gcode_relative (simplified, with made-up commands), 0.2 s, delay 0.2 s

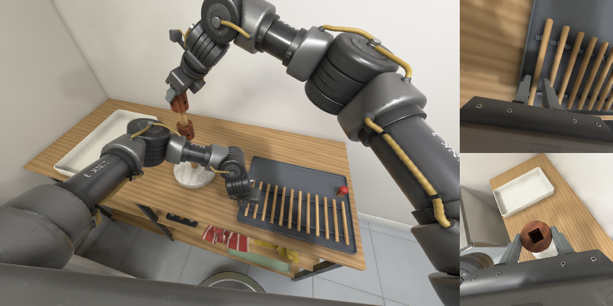R 608 213 419, 28 58 -76, 90 -44 0, 57. L 453 -41 34, 17 -22 -96, -19 -96 19, 24. Base. Camera 126 7 727, 64 6 -77, 9 -100 0

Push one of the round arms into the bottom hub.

T1 G91 G1 X0.0 Y0.0 Z0.0 A0.0 B0.0 C0.0 S47.0
T2 G91 G1 X0.3 Y-0.5 Z-1.0
